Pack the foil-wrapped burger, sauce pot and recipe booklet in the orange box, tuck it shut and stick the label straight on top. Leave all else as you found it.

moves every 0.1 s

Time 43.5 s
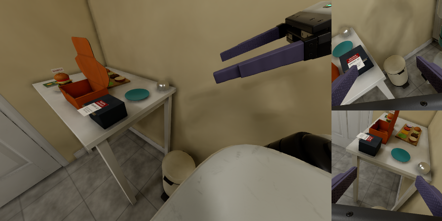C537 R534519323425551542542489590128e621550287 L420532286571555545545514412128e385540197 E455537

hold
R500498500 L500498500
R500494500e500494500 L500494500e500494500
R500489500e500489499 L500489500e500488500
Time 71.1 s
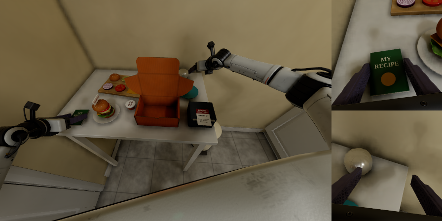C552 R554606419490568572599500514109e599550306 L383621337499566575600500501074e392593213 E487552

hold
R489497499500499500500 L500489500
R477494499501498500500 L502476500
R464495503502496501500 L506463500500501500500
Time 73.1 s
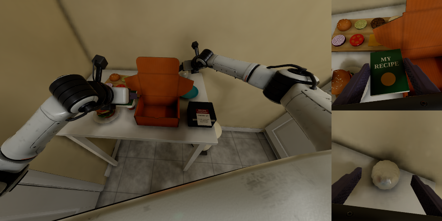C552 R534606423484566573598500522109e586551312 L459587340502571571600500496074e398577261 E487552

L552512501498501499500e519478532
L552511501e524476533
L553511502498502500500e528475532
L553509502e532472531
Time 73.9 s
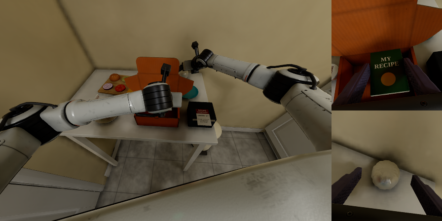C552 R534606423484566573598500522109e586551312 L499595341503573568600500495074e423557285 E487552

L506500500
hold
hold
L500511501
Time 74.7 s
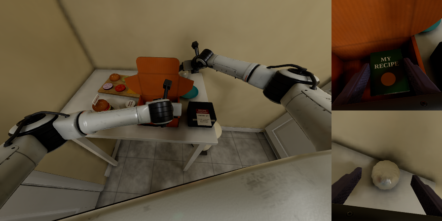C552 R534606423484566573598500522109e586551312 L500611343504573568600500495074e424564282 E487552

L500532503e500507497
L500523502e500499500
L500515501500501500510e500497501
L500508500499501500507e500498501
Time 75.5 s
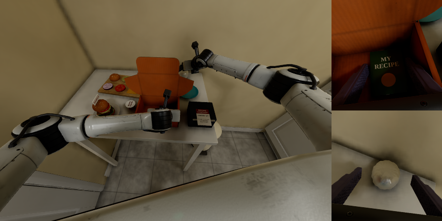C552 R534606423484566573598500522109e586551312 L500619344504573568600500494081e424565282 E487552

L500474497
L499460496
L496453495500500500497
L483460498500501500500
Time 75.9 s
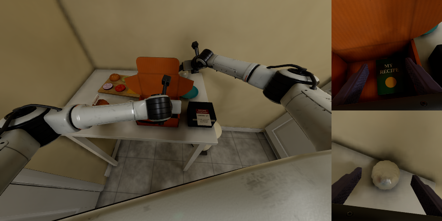C552 R534606423483566573598500522109e586551312 L499602342505573568600500493081e422558284 E487552

L468472503500502500496
L456481506499502500500
L451487506499502500500e454487481
L449490505500503501500
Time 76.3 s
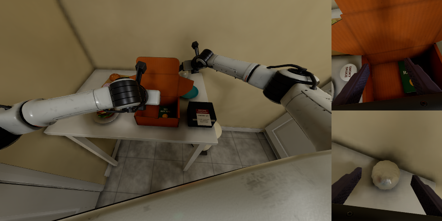C552 R534606423483566573598500522109e586551312 L479594344507574567599500490077e405552279 E487552

L448491505500503501496
L448495505499502500500
L450501506499502500500
L455515507499503500500
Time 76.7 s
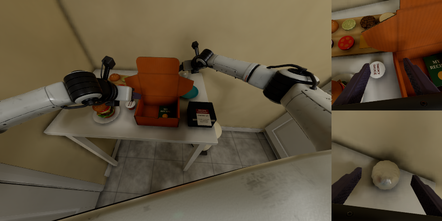C552 R534606423483566573598500522109e586551312 L457593346510574566599500486073e387549265 E487552

L464527508500503500500e479504474
L480532506500503500500
L494529504
L500518502500501501500
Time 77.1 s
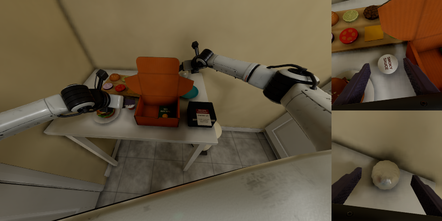C552 R534606423484566573598500522109e586551312 L450606348512574566598500482073e382553258 E487552

hold
hold
hold
hold
L502507507
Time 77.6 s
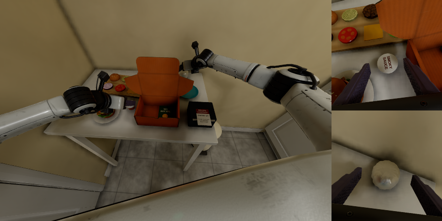C552 R534606423484566573598500522109e586551312 L450606349512574566598500482073e382553258 E487552

L503516513
L503523515
L503524513
L502519509
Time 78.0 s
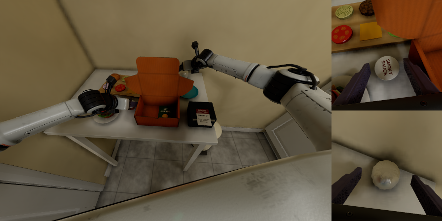C552 R534606423484566573598500522109e586551312 L451616355512575565598500482073e386558261 E487552

L500513505500500500480
L500506502
L500503500
hold
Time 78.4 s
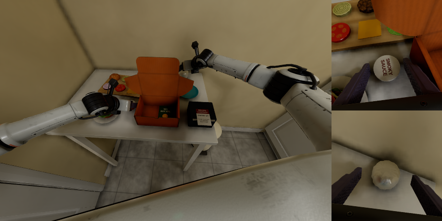C552 R534606423484566573598500522109e586551312 L451618356512574566598500482069e387560261 E487552

hold
hold
hold
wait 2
L500490500
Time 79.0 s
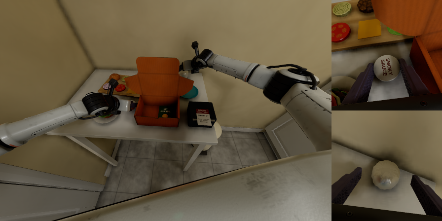C552 R534606423484566573598500522109e586551312 L451618356512575565598500482054e388560261 E487552

L500480498
L498469490500497500500e492484498
L498462481500495500500
L505460479500493500500
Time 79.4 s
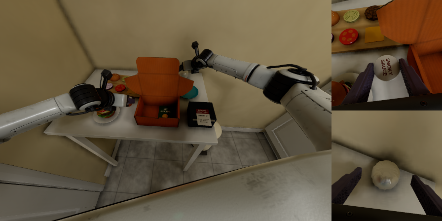C552 R534606424484566573598500522109e586551312 L451604350509574566599500487054e385554261 E487552

L516462483500492500500
L529470491499492500500
L540479497499492500500
L546489501500493500500e541496536
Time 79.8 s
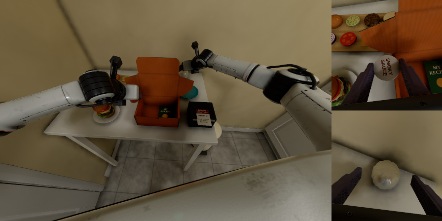C552 R534606423484566573598500522109e586551312 L465593347501575566600500499054e393551270 E487552

L546495503501494500500
L539499502500496500500
L529500501500498500500
L515500501
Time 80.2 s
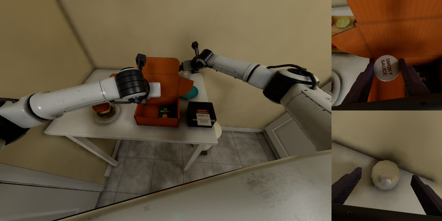C552 R534606423484566573598500522109e586551312 L479592347497575566600501504054e409551281 E487552

hold
hold
hold
R498509509501500500500 L501512501
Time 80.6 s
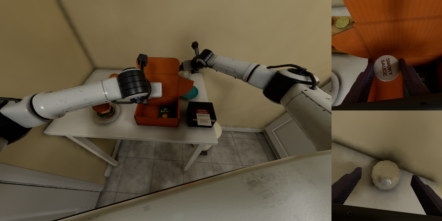C552 R534606424484566574598500522109e586551312 L480592348497574567600500504054e410551282 E487552

R496518518 L501524503
R495526522501500501500 L500536505
R495527521 L500541505
R497523514501500500500 L500539503
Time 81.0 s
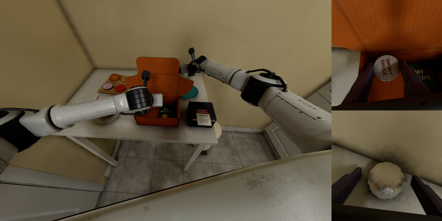C552 R531617433483565574597501522109e572556314 L480609349497575566600500504054e411558280 E487552

R498514508501500499460 L500532503
R500508503500500500460 L500522502
R500503501500500500460 L500514501500499500507
L501507501
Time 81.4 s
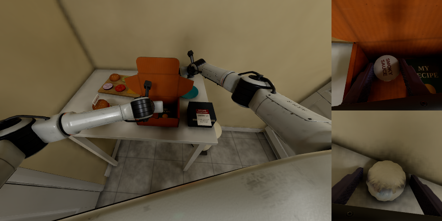C552 R531620434483564574597500522092e565558315 L480617350497575567600500505054e412563278 E487552

R499500500500500500464 L500503500
hold
hold
hold
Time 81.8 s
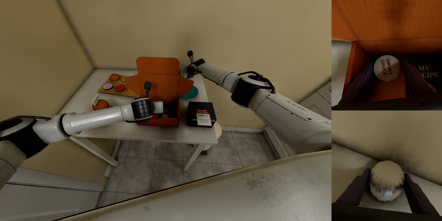C552 R531620434483565574597500522069e565558315 L480618350497575567600500505061e412564278 E487552

hold
hold
hold
R500489499 L500487499e498491503
R501478496 L500473497e495485504
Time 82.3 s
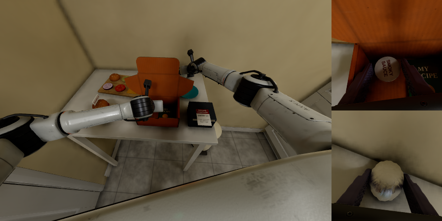C552 R531617434483564574597500522068e567557314 L480614350497574567600500505061e412562279 E487552

R502471486500501500500 L500462495e495481505
R502470475 L499458495500501500500
R503469467499502500500 L490462495500505500500
R503469461498502500500 L476472495500511500497
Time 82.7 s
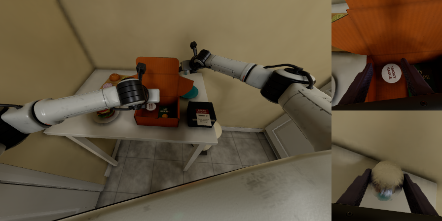C552 R532604422485565574598500520068e584551313 L477597348500574567600500499061e407554279 E487552

R503467458498502500500 L466483497500515499500
R503467458498502500500 L463490499500518499500
R504467459498502500500 L463492502501519500500
R504468458498501500500e525482488 L463491505501518500497
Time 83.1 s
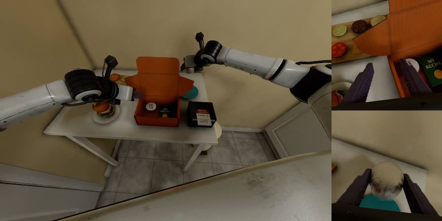C552 R534590404487567573599500517068e599545307 L461593348519574565596500473055e387549265 E487552

R504468458498502500500e522483488 L464491508501518499500
R503469458497502500500 L466489512501518499500
R502469458497502500500 L469488516501518500500
R502469457497502500500 L472488519501519500495
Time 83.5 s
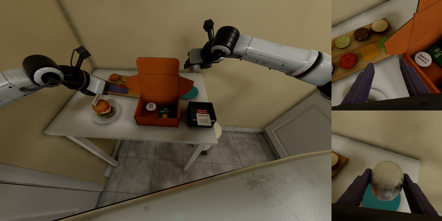C552 R535577385490569572599501514068e608539302 L446588354536573558585499448051e378545254 E487552

R501470456497502499500 L477488522501519500500
R499472455497503499500 L482488524501519500500
R495476454497503500500 L491490525501519500500
R491481453497503500500e495486503 L498493526501518500500
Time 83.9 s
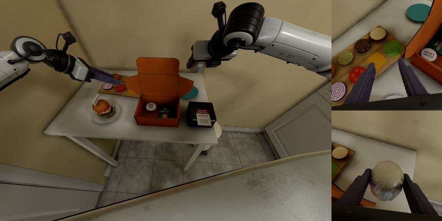C552 R534565365493571570600501509068e611534300 L440583364552572546567499426050e382544260 E487552

R484490454497503499500e487487510 L509498525501518500500
R476500455497503499500e477492517 L519503522501518500500
R469512461497502500500e469498521 L524506517502516500500
R465522469497502500500e463502523 L525508511501513500500
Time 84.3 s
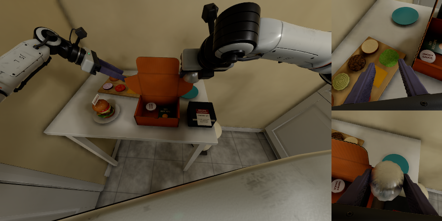C552 R524567347496573568600501505068e602530306 L448584373563571532546499411050e397544275 E487552

R463529476 L517506506501508500500
R462533482498501499500e457504520 L507504502
R463536486498501500500e458503516 L500501500
R464536490
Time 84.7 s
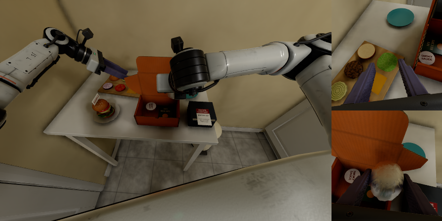C552 R508582340498575566600500503068e584533315 L452585374565570529541500409050e403544279 E487552

R469534492499500500500
R475528494e472511506
R484516497e483501503
R494506499
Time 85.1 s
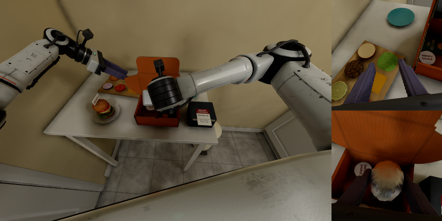C552 R498592338498575566600500503068e571537317 L452585374565570530542500409050e403544279 E487552

hold
hold
R500501500
R500510501
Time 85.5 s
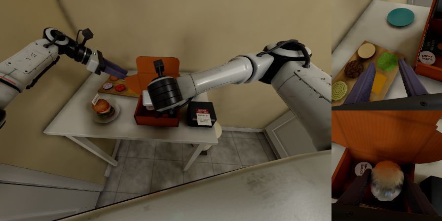C552 R498592338498575566600500503068e571537317 L452585374564570530542500409050e403544279 E487552

R500522503
R501534504
R500541505
R500539504
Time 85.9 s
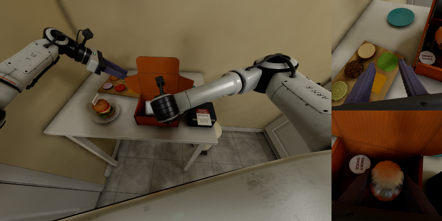C552 R499608340498576566600500503068e571544317 L451585374564570530542500409050e403544279 E487552

R500532503
R501522502e499509498
R500515501500500500513e499505499
R500508500e499501500
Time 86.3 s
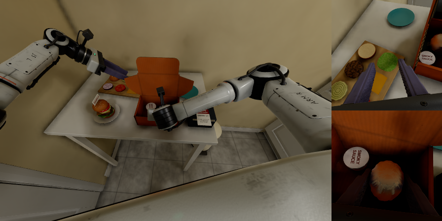C552 R499618341498575566600500503068e571550316 L451585374564570530542500409050e403544279 E487552

Re500501500
hold
hold
hold
R500497500
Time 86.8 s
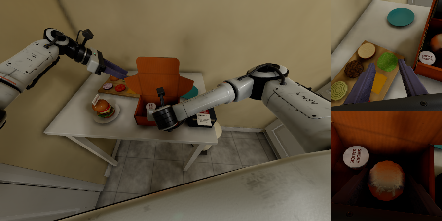C552 R499617341498575566600500503081e571550316 L451585374564570530542500409050e403544279 E487552

R500486499
R500472497
R500459495
R501450496500499500497
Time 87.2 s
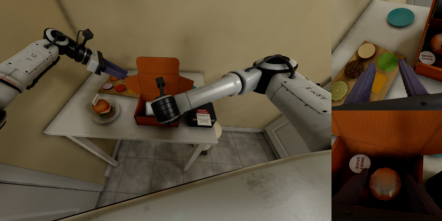C552 R499603340498575566600500504081e571545317 L452585374565570530542500409050e403544279 E487552

R505447499500494500500e518467500
R510448502500489501500
R515452505500485501500
R517457508501483500489
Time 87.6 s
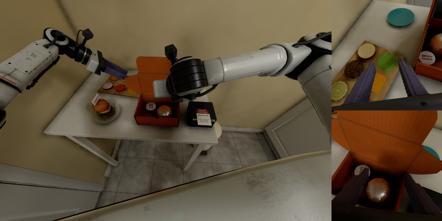C552 R504581341485575564598501522069e584532314 L452585374565570530542500409050e403544279 E487552

R517463511501482500500
R517468512500481501495
R517474512500481501500
R516478512501481501496
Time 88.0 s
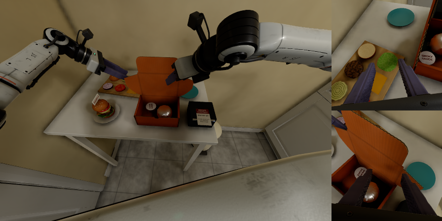C552 R511568346467574558588502548060e606528303 L451585374565570530542500409050e403544279 E487552

R515484513501481500500
R515489513501481500495
R514493512501481501500
R512495511501481501496
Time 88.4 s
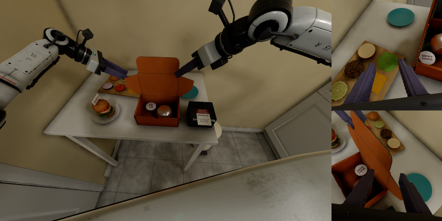C552 R517563351451573547570502571051e618530293 L451585374565570530542500409050e403544279 E487552

R511497510501481501500e510503488
R509500509501481500500e507502492
R508502507501481500500e503504497
R507503506501481501500e500505500
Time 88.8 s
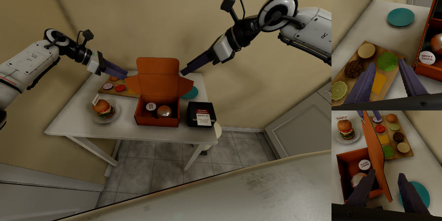C552 R521564355438572532548502588051e621532289 L451586374565570530542500409050e403545279 E487552

R505503504501481501500
R503503502501481500500
R501503500501481500500
R500503499501481501500
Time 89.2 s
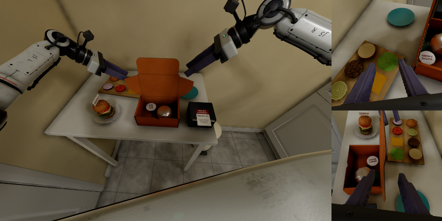C552 R522565356431571513521502598051e619534292 L451586374564570530542500409050e403545279 E487552

R500502499501484501500
R500501498501488500500
hold
R500500500500498500500
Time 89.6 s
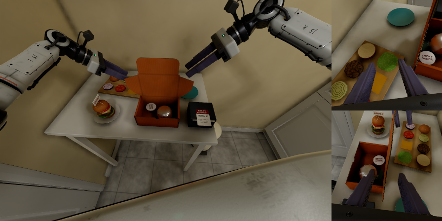C552 R522566355429571504506501600051e616536295 L451586374564570530542500409050e403545279 E487552

hold
hold
hold
R498500501 L497500500 B499500498
R497500502 L496500501 B498500495
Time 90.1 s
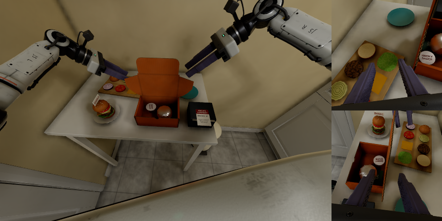C552 R522566355429570503506501600051e615536296 L451586374564570530542500409050e403545279 E487552

R495500503500499500500 L495499502500499500500 B497500492
R494500505 L494499502 B496500489
R491500506500498500500 L490500502500498501500 B495500486
R489500507 L488500502500498500500 B494500483
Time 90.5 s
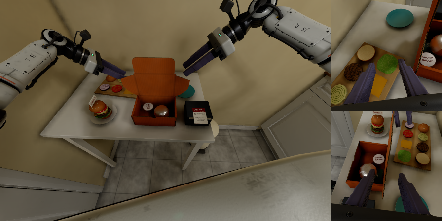C552 R519566357429570502504501600051e612536298 L448586374564571531543500410050e403544279 E487552

R486500508500498500500 L485500502500497500500 B493500481
R484500509500497500500 L482501501500497500500 B492500480
R481500509500496500500 L479501500500497500500 B492500479
R479499508501496500500 L477500499500496500500 B492500478
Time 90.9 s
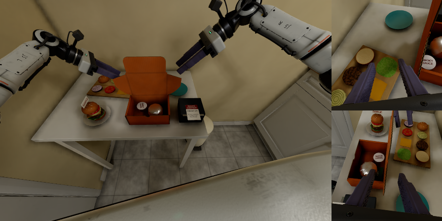C552 R512566361429570498499501600051e605536304 L440586375563571533547500412050e401544278 E487552

R478500508501497500500 L477500499500496500500 B492501478
R478500508500497500500 L476500498500496500500 B493501479
R478500508500496500500 L476500497500496500500 B493500480
R478500507500496500500 L477501496500496500500 B493500481
